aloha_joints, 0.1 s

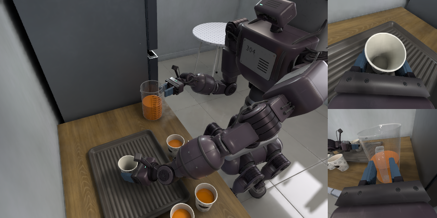R joints -2 -1 -1 127 -153 35 -25, 541 -189 122, 96 27 -3, 27 -96 0, 34. L joints 86 35 -122 50 -109 -29 42, 839 147 55, 66 -67 -35, -71 -70 0, 62. Torso joints 256. Camera 916 635 777, -32 -69 -65, -91 41 0
[1.493, 0.606, -2.130, 0.872, -1.904, -0.503, 0.730, 0.66, -0.032, -0.019, -0.025, 2.214, -2.667, 0.607, -0.430, 0.36, 0.256]

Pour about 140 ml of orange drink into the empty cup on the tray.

[1.493, 0.606, -2.130, 0.872, -1.905, -0.503, 0.729, 0.66, 0.001, -0.030, -0.020, 2.184, -2.679, 0.609, -0.430, 0.36, 0.256]
